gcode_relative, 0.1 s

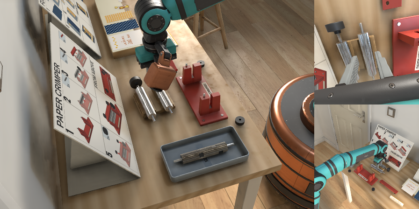R 787 -145 82, 0 0 -100, -100 7 0, 36. Camera 1067 576 765, -24 -65 -72, -91 42 -7

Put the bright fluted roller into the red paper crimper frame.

G91 G1 X-0.2 Y3.6 Z-10.0
